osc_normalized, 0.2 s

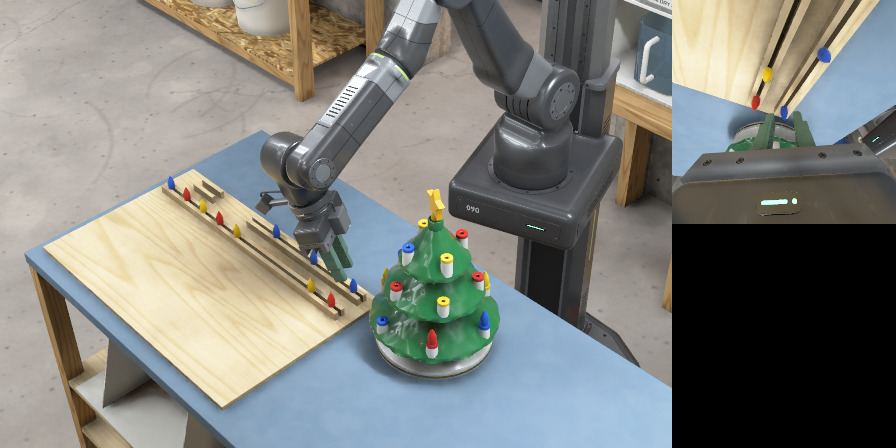R 552 -144 72, -7 34 -94, -98 -22 0, 26. Base. Camera 1756 582 1298, -67 -41 -63, -49 87 -4

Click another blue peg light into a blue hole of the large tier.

[-0.006, 0.029, -0.071, 0.000, 0.000, 0.000, 0.53, 0.000, 0.000, 0.000]
